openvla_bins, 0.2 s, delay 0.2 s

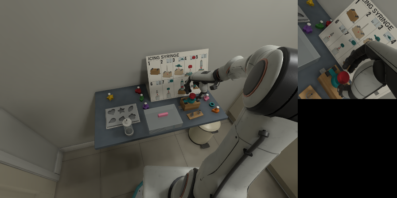R 271 -31 817, 0 65 76, -62 -60 51, 47, tips 21 32 177, 34 100 178, 9 101 178, -14 57 93, -30 55 84. Base. Head 2 50. Camera 719, 0 -65 -76

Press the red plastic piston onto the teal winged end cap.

128 125 125 128 128 128 89 128 128 128 128 128 128 128 128 128 128 128 128 128 128 128 128 128 128 128 128
